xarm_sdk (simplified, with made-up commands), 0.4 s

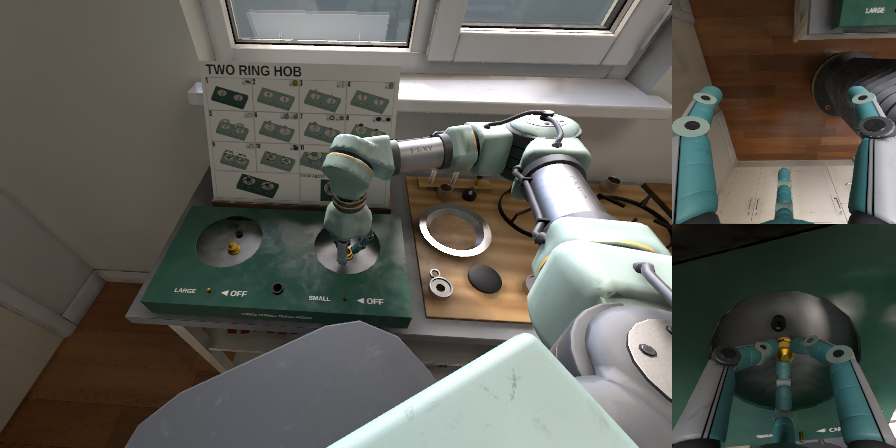R 425 -216 39, 0 0 -100, -94 -34 0, 17, tips 0 -15 146, 15 7 146, -14 8 146. L 419 370 285, 0 0 -100, 0 -100 0, 142, tips 0 82 147, 71 -41 147, -71 -41 147. Base. Head -25 49. Camera 97 -33 559, 59 -28 -75, -43 -90 0
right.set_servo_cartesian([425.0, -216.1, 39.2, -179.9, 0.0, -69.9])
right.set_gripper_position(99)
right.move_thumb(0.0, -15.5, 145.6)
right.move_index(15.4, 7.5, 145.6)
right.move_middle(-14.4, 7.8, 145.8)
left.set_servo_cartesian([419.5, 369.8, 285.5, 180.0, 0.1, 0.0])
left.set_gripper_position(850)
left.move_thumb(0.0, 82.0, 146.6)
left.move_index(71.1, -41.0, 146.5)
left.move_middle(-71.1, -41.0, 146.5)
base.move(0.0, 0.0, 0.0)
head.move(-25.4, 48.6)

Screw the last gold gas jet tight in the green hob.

right.set_servo_cartesian([423.8, -216.1, 40.0, -179.9, 0.0, -100.2])
right.set_gripper_position(10)
right.move_thumb(0.0, 1.0, 136.6)
right.move_index(-7.0, -2.3, 132.7)
right.move_middle(6.1, -4.5, 132.8)
left.set_servo_cartesian([419.1, 370.1, 285.5, 180.0, 0.1, 0.0])
base.move(-0.1, 0.0, 0.0)
